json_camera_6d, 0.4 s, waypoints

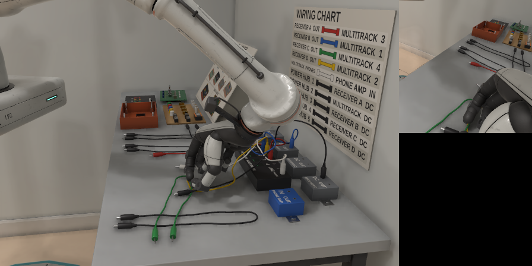R -18 119 846, -40 90 19, -30 -32 90, 4, tips 24 48 154, 26 85 157, 8 62 105, -14 57 94, -30 56 84. Base. Camera 422, 0 -94 -34
{"arm": {"position": [-0.018, 0.119, 0.846], "rotation": [-0.867, -0.303, -0.397, -0.299, -0.322, 0.898], "gripper": 0.004, "thumb": [0.024, 0.048, 0.154], "index": [0.026, 0.085, 0.157], "middle": [0.008, 0.062, 0.105], "ring": [-0.014, 0.057, 0.094], "little": [-0.030, 0.056, 0.084]}, "base": [0.000, 0.000, 0.000]}

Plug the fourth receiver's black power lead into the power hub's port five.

{"arm": {"position": [-0.033, 0.141, 0.847], "rotation": [-0.864, -0.301, -0.403, -0.306, -0.321, 0.896], "gripper": 0.004, "thumb": [0.024, 0.047, 0.155], "index": [0.026, 0.085, 0.157], "middle": [0.008, 0.062, 0.106], "ring": [-0.014, 0.057, 0.094], "little": [-0.030, 0.056, 0.084]}, "base": [0.000, 0.000, 0.000]}
